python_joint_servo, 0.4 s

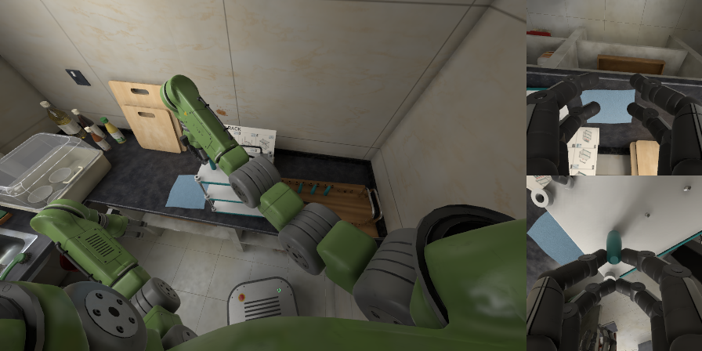R joints -34 52 29 34 116 153 -72, 576 138 397, -1 0 -100, -74 -67 0, 10, tips 18 -12 146, 18 13 146, -18 7 144, -18 -5 143. L joints 44 -27 70 70 141 135 -15, 398 435 247, 22 -6 -97, 26 96 0, 32, tips 18 24 146, 18 -24 147, -18 -24 146, -18 24 146. Torso joints 843. Base. Camera 105 -8 902, 57 -9 -81, -16 -99 0
right.servo_j([-0.592, 0.903, 0.505, 0.590, 2.027, 2.667, -1.264])
right.gripper.move(0.010)
right.move_thumb(0.018, -0.012, 0.146)
right.move_index(0.018, 0.013, 0.146)
right.move_middle(-0.018, 0.007, 0.144)
right.move_ring(-0.018, -0.005, 0.143)
left.servo_j([0.761, -0.465, 1.223, 1.226, 2.465, 2.353, -0.265])
left.gripper.move(0.032)
left.move_thumb(0.018, 0.024, 0.146)
left.move_index(0.018, -0.024, 0.147)
left.move_middle(-0.018, -0.024, 0.146)
left.move_ring(-0.018, 0.024, 0.146)
torso.move(0.843)
base.move(0.000, 0.000, 0.000)

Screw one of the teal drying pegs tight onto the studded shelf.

right.servo_j([-0.581, 1.064, 0.194, 0.752, 2.001, 2.693, -0.372])
right.gripper.move(0.000)
right.move_thumb(0.018, 0.001, 0.140)
right.move_index(0.018, -0.006, 0.137)
right.move_middle(-0.018, -0.004, 0.138)
right.move_ring(-0.018, 0.006, 0.138)
left.servo_j([0.760, -0.472, 1.228, 1.228, 2.466, 2.351, -0.263])
left.move_ring(-0.018, 0.023, 0.146)
